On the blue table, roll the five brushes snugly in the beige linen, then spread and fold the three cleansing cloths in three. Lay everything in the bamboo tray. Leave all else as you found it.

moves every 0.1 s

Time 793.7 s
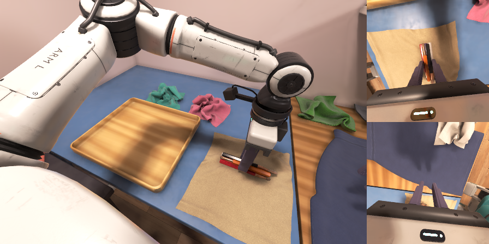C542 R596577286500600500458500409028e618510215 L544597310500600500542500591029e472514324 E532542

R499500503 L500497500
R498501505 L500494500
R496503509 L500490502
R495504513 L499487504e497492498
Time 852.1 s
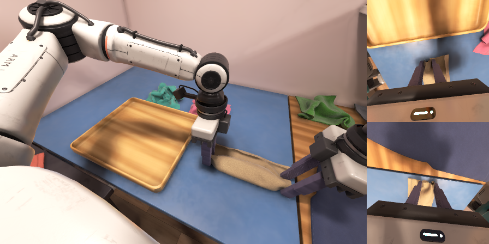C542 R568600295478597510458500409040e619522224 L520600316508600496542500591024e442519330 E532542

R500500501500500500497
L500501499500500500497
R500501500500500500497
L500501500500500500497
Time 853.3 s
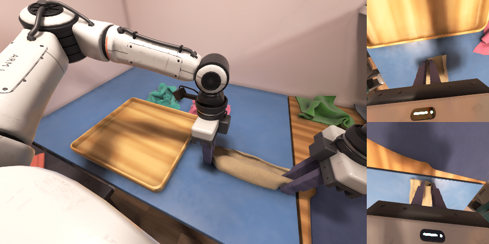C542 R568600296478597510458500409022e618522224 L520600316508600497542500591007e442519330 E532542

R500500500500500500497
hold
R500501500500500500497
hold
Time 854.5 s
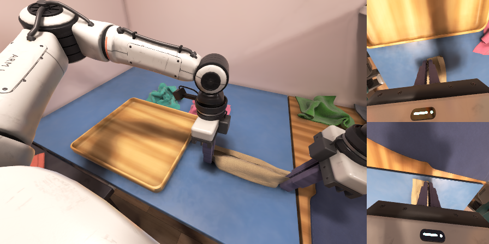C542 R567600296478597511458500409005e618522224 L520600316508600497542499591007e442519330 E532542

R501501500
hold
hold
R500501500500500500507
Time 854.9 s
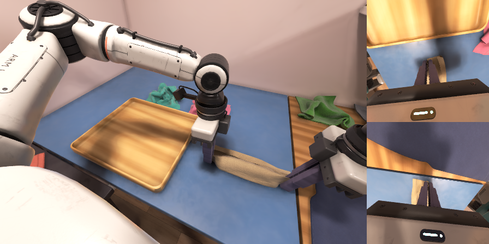C542 R568600296478597511458500409005e619522224 L520600316508600497542499591007e442519330 E532542

hold
hold
hold
hold
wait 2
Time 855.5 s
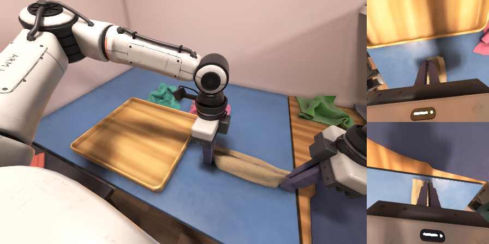C542 R568600296478597511458500409005e619522224 L520600316508600497542499591007e442519330 E532542

hold
hold
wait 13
R500501500499500500492 L500501499499500500497
hold
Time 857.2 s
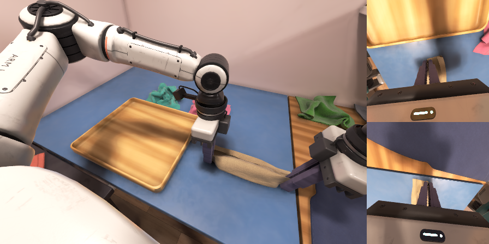C542 R568600296478597510458500409005e618522224 L520600316508600496542500591007e442519330 E532542

R500500501
L500501500
R500500500 L500500501
R500498500 L500499501
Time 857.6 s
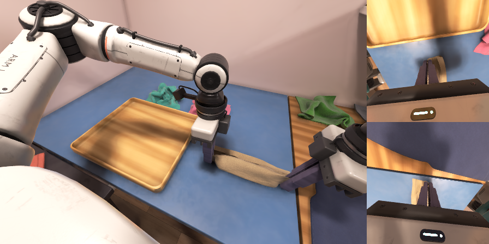C542 R568600296478597510458500409004e618522224 L520600316508600496542500591004e442519330 E532542

R500497500 L500498501500500500497
R500495500501500501500 L500495501
R500494501 L501493500
R500493501 L501492500
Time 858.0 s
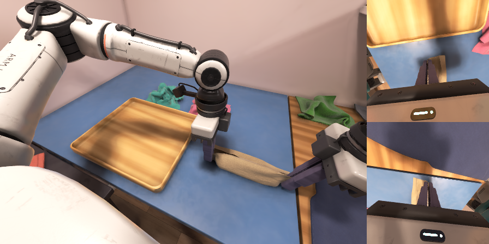C542 R567598296477597511458500409004e619521223 L520598316508600496542500591004e441518330 E532542

R500492500 L500492501
R500491500 L500491501
R499491500501500501500 L500490501501500500500e500491497
R499489501 L500488501
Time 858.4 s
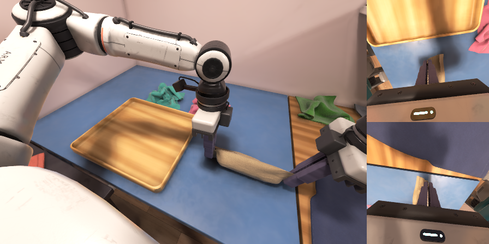C542 R567594296477597511458501409004e619520222 L520594317508600497542500591004e441516329 E532542

R499487501502500501500 L499487501502500499500
R499485502503500500500 L499485503502500499500
R498484503503500500500e499491496 L499484503502500499500
R498485503503500500500 L499485502503500499500
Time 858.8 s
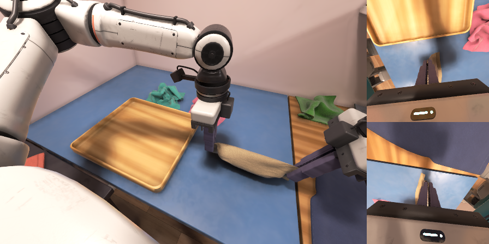C542 R567588297476596515458504409004e619518221 L520588318510600500542496591004e439513328 E532542

R498487502503500500500 L498487502
R499489501 L499489502502500499500
R499492501501500500500 L500492501
hold
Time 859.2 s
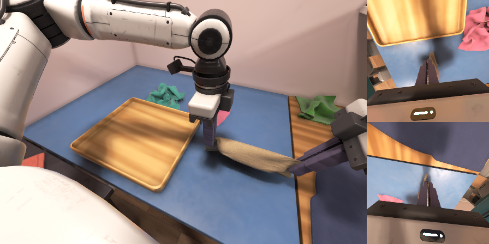C542 R566583297476595518458507410004e619516219 L519583318511599503542493591004e438511327 E532542

L500499500
hold
hold
hold
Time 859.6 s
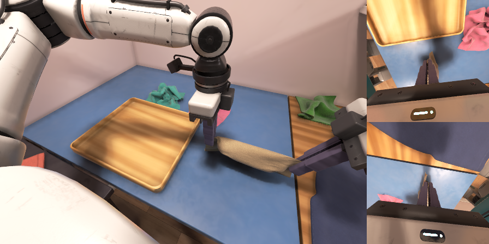C542 R566583297476595518458507410004e618516219 L519583318511599503542493591004e438511327 E532542

hold
R496497503502500500500 L496497503501500499500
R491493506504499500500 L491493506503500499500
R484489509505499499500 L485489509505500498500
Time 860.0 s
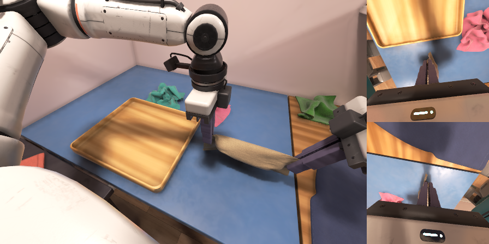C542 R564581299476595521458509410004e618515220 L518581320512599505542491590004e435511327 E532542

R480486511507500498500 L480487512506500497500
R476486513508500498500e491487508 L476487515507500497500
R473487515508500499500e489486510 L474488515508500497500e466502490
R472491516508500499500 L472491516507500497500e464505488
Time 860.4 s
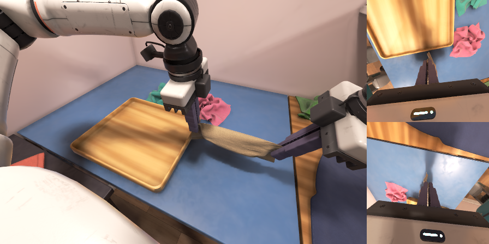C542 R554575304479593531459520411004e614510224 L508575326517597515541479589004e421512323 E532542

R471495516508499499500 L470495516506500498500
R470498516508499499500 L469498516506500498500
R469498515508500499500 L469499516507500498500
R469498515507500498500e481489519 L469499516507500497500
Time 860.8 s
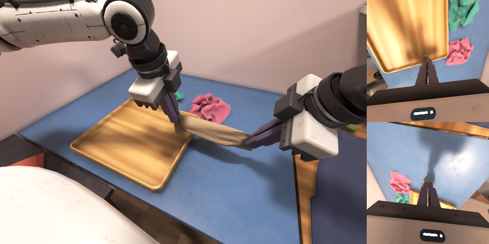C542 R540574311481589541460531414004e608506232 L494574333521595524540469586004e405519317 E532542

R470499516507499498500e479489519 L469498516507500497500
R469499516507499499500 L469499515506500498500
R469499515507499499500 L470500515506500498500
R469499515508499499500 L470500516506500498500
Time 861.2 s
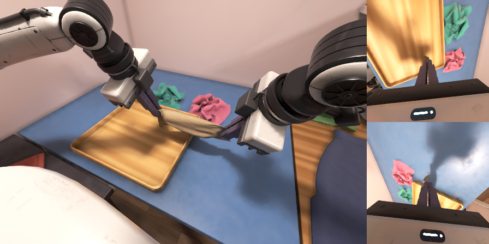C542 R527574318482585550462541417004e598503241 L480574340526591533538459583004e390530308 E532542

R469500515507500499500 L469501515506500498500
R470501515507500499500e473494518 L469502515506499498500
R469502515507499498500e472495517 L469502515506499497500
R469502514507499498500e472498516 L469502514506500497500
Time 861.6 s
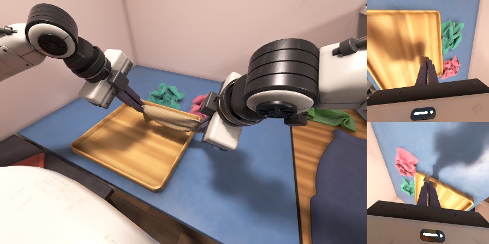C542 R513574325484580558464550421004e586501249 L466574346529586541536450579004e380542295 E532542

R470503514506499499500e472501516 L469503514506500498500
R470503514506499499500e472501515 L469502515506500498500e490528470
R471503514507499499500e472503514 L470503514506499498500e493527471
R473505513507499499500e474505512 L473506513506499497500e495524472
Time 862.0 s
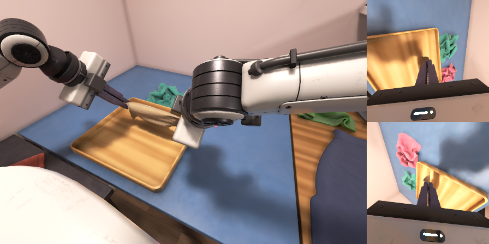C542 R499576331485574565466558426004e573501255 L453576353532581549534442574004e376555282 E532542

R477507511506499499500 L478508512506500498500e497520475
R484510510506500498500 L484510511506500498500
R490513510505500498500 L490512509505500497500
R496514510504500498500 L496513510504500498500
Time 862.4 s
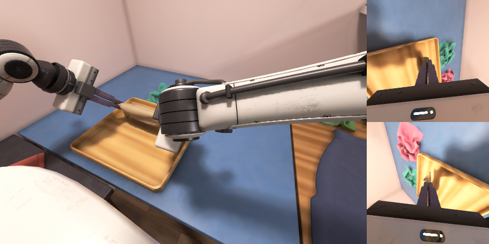C542 R492580336487569571468565431004e564505260 L445580357535576555532435569004e375562271 E532542

R501512512504500498500e497515508 L500513512504500499500
R505511513503501498500e502520509 L504512513503499499500
R507510514502501498500e502517507 L506510514502499499500
R507510515 L507509515502500499500
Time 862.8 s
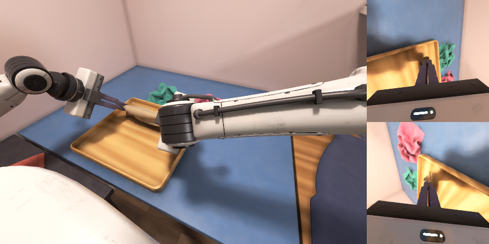C542 R493586342489566574470569434004e564512263 L446586363536573559531432566004e375562271 E532542

R507509515501501499500e501515505 L507509515502500499500
R506509514502501498500e502519506 L507508514502500499500
R506508513e501516505 L506507514502500499500
R506507512501501499500e501512503 L506507512
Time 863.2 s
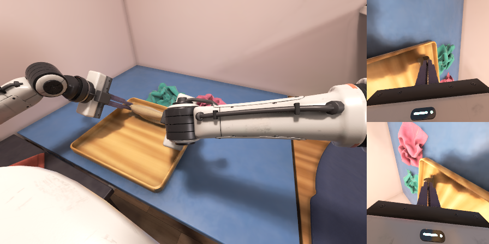C542 R496590348491565575470571436004e564519265 L449590370537571560530430565004e375560275 E532542

R506506511500501499500e501513503 L505507511
R505506511500501499500e500513503 L505506511
R505506510500501499500e500512503 L505505511
R504505509 L504505509
